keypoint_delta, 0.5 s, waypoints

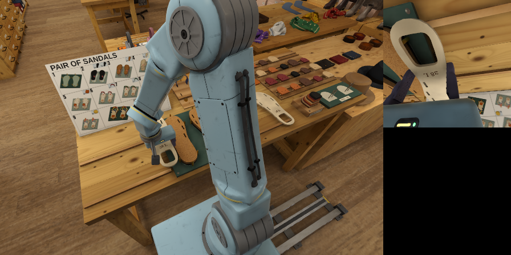R -132 564 363, -1 100 0, -88 -1 -47, 66. Base. Camera 625, 0 77 64, 100 0 0

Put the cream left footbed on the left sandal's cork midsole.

R568506534492500495508501504
